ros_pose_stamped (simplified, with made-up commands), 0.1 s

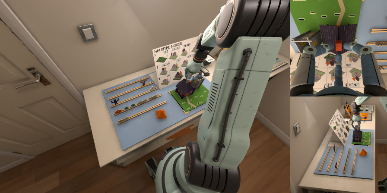R 368 -319 167, -3 1 -100, 52 85 -1, 29, tips 0 -23 147, 20 12 146, -19 10 146. Base. Camera 38 177 709, 51 -26 -82, -45 -89 0
pose: {position: {x: 0.3683, y: -0.3190, z: 0.1672}, orientation: {x: -0.272, y: -0.962, z: -0.001, w: 0.015}}
gripper: {position: 0.0291}
thumb: {thumb_x: 0.0000, thumb_y: -0.0230, thumb_z: 0.1466}
index: {index_x: 0.0202, index_y: 0.0116, index_z: 0.1462}
middle: {middle_x: -0.0187, middle_y: 0.0105, middle_z: 0.1460}
base: {forward: 0.0000, left: 0.0000, turn_left: 0.000}

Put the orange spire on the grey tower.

pose: {position: {x: 0.3628, y: -0.2998, z: 0.1983}, orientation: {x: -0.291, y: -0.957, z: -0.002, w: 0.015}}
gripper: {position: 0.0294}
thumb: {thumb_x: 0.0000, thumb_y: -0.0235, thumb_z: 0.1467}
index: {index_x: 0.0202, index_y: 0.0110, index_z: 0.1461}
middle: {middle_x: -0.0197, middle_y: 0.0110, middle_z: 0.1470}
